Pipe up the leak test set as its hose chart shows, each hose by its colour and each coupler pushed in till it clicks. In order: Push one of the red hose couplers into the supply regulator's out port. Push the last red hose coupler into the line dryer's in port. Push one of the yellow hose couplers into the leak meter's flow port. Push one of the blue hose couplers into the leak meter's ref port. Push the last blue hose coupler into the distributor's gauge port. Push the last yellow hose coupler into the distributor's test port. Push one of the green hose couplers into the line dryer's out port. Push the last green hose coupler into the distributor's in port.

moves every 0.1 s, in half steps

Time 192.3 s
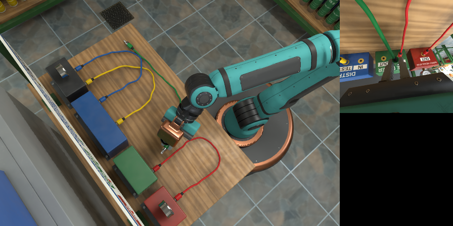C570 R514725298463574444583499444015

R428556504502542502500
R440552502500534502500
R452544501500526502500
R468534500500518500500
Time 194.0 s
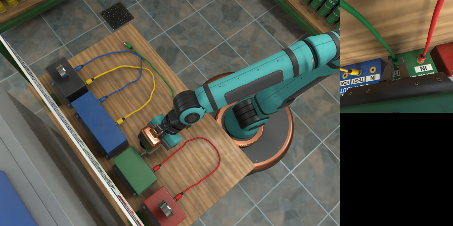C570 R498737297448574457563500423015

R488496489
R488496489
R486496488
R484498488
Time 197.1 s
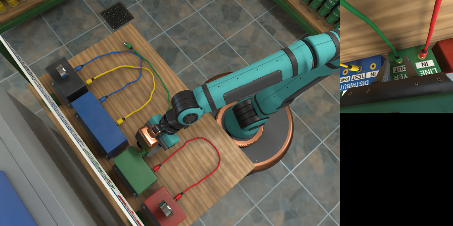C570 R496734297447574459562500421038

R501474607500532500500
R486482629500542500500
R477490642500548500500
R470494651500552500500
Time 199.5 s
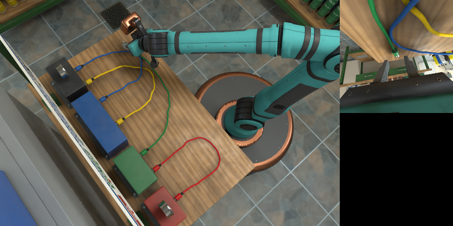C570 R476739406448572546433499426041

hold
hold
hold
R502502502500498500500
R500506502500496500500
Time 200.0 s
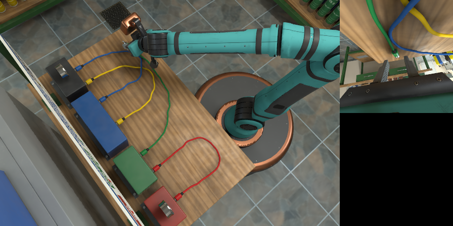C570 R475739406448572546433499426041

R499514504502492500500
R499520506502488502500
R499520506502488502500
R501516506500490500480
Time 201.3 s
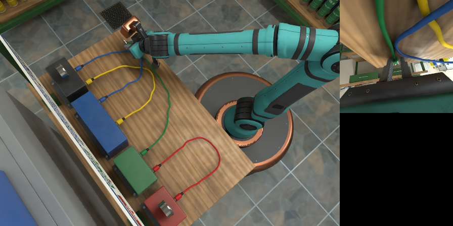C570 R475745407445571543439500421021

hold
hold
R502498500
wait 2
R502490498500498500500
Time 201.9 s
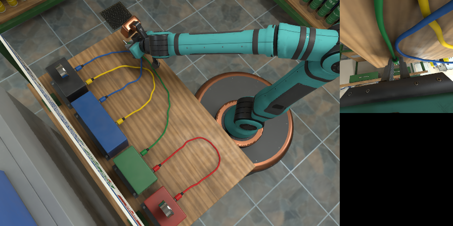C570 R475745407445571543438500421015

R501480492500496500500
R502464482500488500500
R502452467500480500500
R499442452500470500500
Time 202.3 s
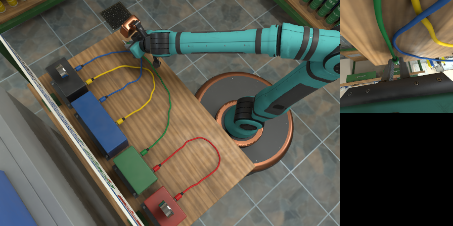C570 R475742406444572541441500419015

R499436437500462500500
R500438425500456500500
R502446415498450500500
R509456402498448502500
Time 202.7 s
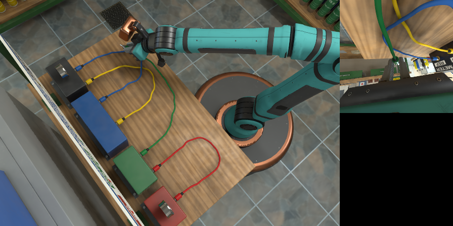C570 R474733396437572530458501409015

R513466391498446502500
R522480380498446502500
R527490371498446500500
R530498365498446500500
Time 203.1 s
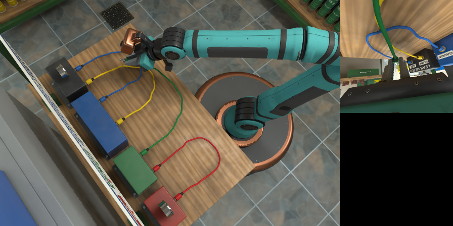C570 R476728379431572511486501401015

R531500362498446500500
R531502360498446500500
R533502360498446500500
R531504360498446500500
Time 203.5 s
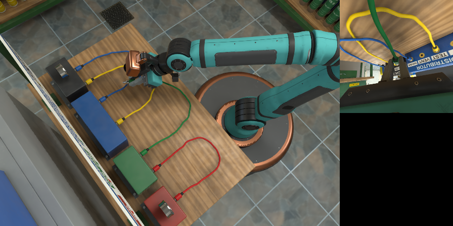C570 R481729355431572488518501402015

R527506361498446500500
R523508362498448498500
R520510364498450498500
R515516377498454498500
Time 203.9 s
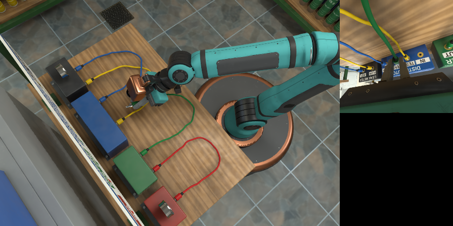C570 R485730333437572470544501410015

R511524391498458500500
R504528415498466500500
R499530437498476500500
R496526458498484500500
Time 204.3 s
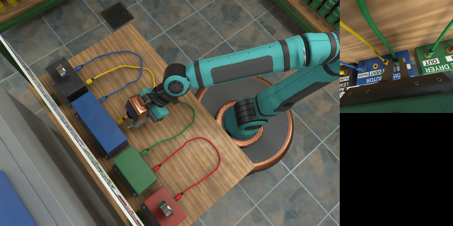C570 R486733319444572459559501420015

R496520474500490500500
R500512486
hold
hold
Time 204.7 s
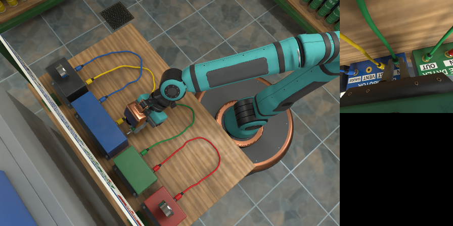C570 R485737315446571456564501423015

hold
hold
R495498497498500498500
R489498493
R484498490
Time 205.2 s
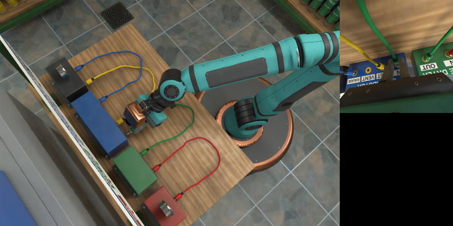C570 R485737314447572455564500423015

R486496490
R488496489
R488496489
R486498488
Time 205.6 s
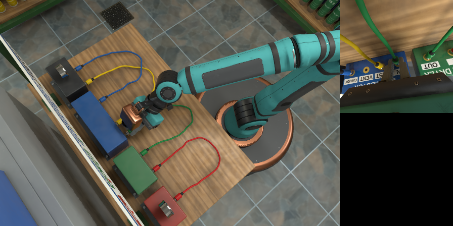C570 R482737312447572455564499423015

R484498488
R484498486
R484498488
R486498488
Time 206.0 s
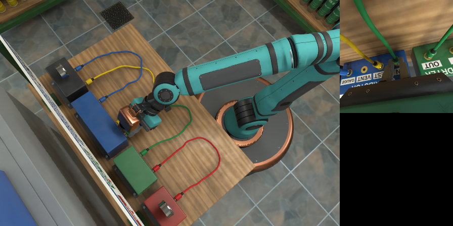C570 R481737311447572455564499423015

R489498491
hold
hold
R498498500
R503498504
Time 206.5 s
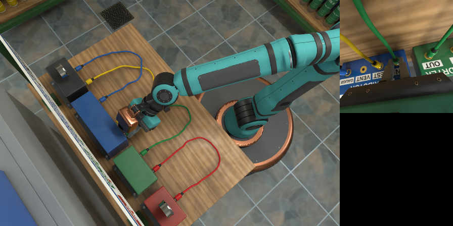C570 R480737311447572455564499423015

R505498503
R505498503
hold
hold
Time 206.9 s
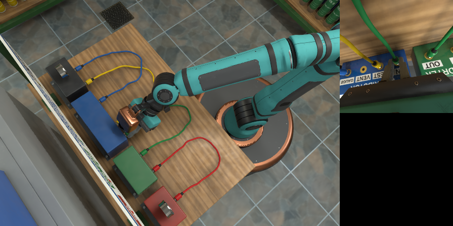C570 R480737311447571455564499423015

R502498502500500500523
hold
R500498500
hold
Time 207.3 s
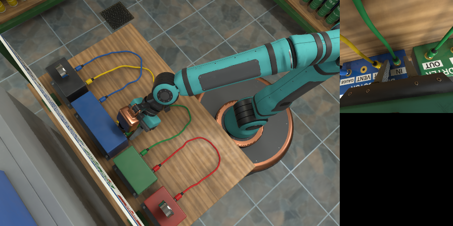C570 R480737311447571455564499423038

hold
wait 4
R509490505
R516480512
R529462522
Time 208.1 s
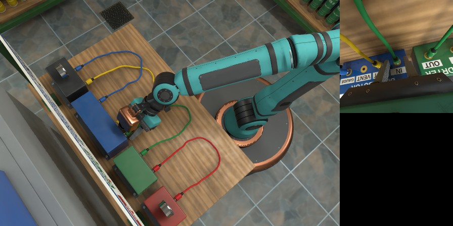C570 R481736311447571455564499423038

R543446534
R557426547
R570410557
R577398564
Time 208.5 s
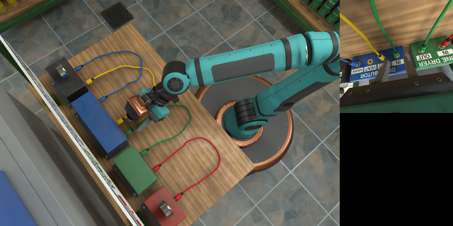C570 R487728316447571455564499423038

R582396565
R579400562
R570412555
R554430543
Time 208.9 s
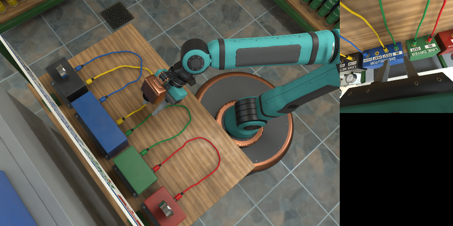C570 R500711327446571455564499423038

R539450533
R523470521
hold
hold
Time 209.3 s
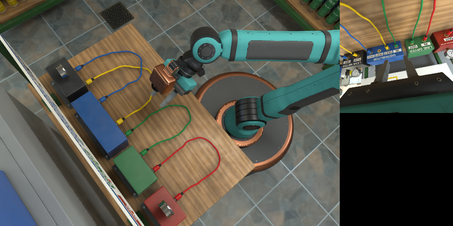C570 R505704331447571455564499423038

hold
hold
hold
hold
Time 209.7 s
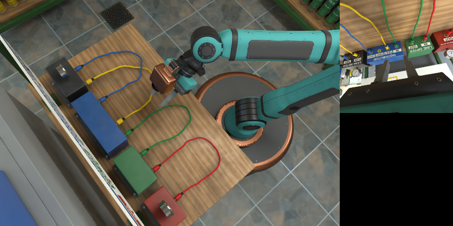C570 R505704331447571455564499423038

hold
hold
hold
hold
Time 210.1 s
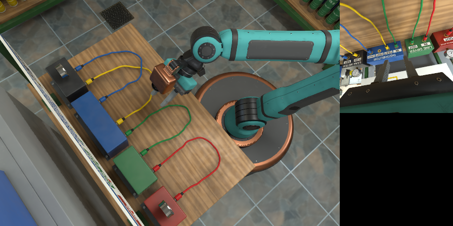C570 R505704331447571455564499423038

done
